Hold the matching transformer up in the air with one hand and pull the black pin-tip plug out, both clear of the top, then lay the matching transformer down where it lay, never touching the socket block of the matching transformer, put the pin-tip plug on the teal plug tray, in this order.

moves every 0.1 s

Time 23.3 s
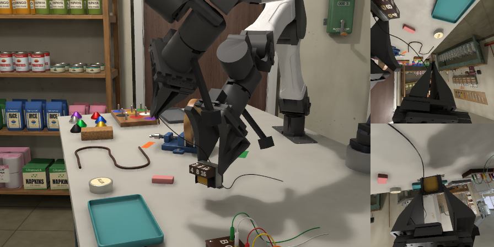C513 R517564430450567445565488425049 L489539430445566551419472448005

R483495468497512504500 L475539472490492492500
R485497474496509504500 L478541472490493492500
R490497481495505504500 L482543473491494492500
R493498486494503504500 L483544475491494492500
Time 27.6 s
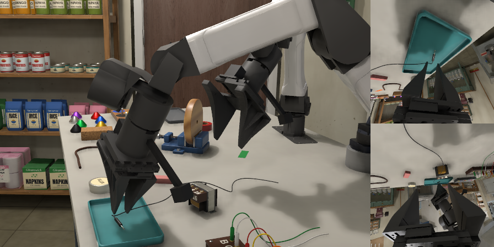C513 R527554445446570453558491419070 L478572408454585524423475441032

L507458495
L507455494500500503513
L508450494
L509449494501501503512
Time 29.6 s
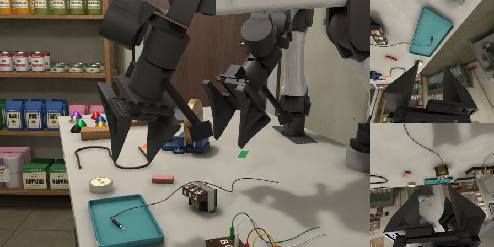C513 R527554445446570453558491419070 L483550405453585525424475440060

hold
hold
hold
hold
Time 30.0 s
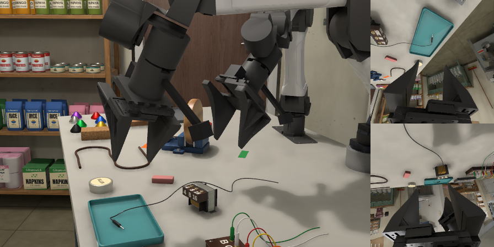C513 R527554445446570453558491419070 L483550405453585525424475440060

hold
hold
hold
hold
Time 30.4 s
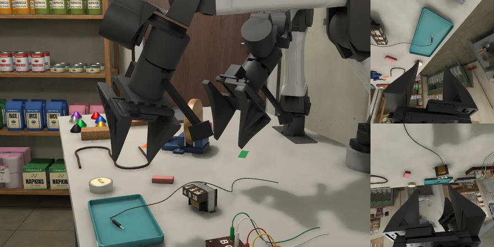C513 R527554445446570453558491419070 L483550405453585525424475440060

hold
hold
hold
hold
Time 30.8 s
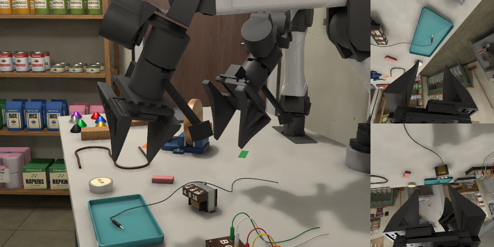C513 R527554445446570453558491419070 L483550405453585525424475440060

hold
hold
hold
hold
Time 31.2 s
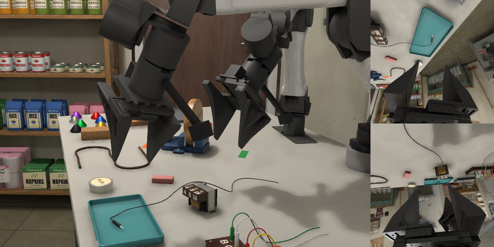C513 R527554445446570453558491419070 L483550405453585525424475440060

hold
hold
hold
hold
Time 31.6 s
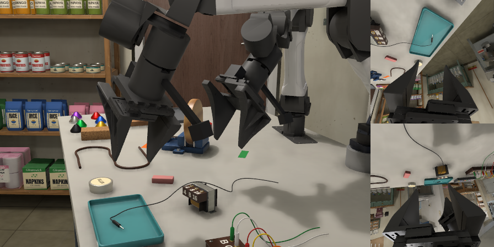C513 R527554445446570453558491419070 L483550405453585525424475440060

done
